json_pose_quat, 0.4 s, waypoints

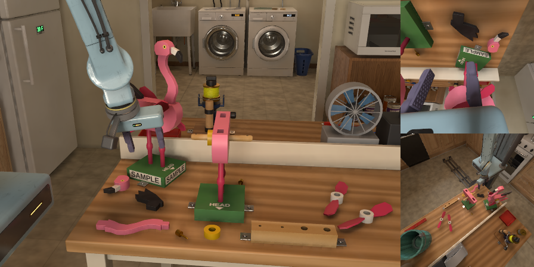R 354 270 163, 8 29 -95, -98 -12 -12, 56. Base. Camera 596 -534 518, -11 92 -37, 99 11 -1
{"arm": {"position": [0.354, 0.270, 0.163], "rotation": [0.138, -0.747, 0.648, 0.063], "gripper": 0.056}, "base": [0.000, 0.000, 0.000]}

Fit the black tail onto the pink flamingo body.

{"arm": {"position": [0.349, 0.284, 0.085], "rotation": [0.071, -0.898, 0.411, 0.138]}}
